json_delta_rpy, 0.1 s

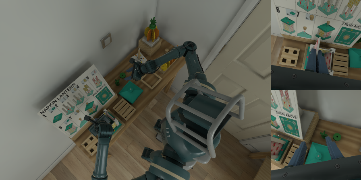R 480 -212 256, 65 18 -74, 27 -96 0, 50. L 500 146 276, 54 -17 -82, -30 -96 0, 3. Base. Camera 205 239 1247, 17 -35 -92, -90 -44 1

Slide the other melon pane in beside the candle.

{"left": {"position": {"x": -0.2, "y": 0.4, "z": -0.4}, "rotation": {"roll": 0.0, "pitch": 0.0, "yaw": 0.1}, "grip": 0.00}}
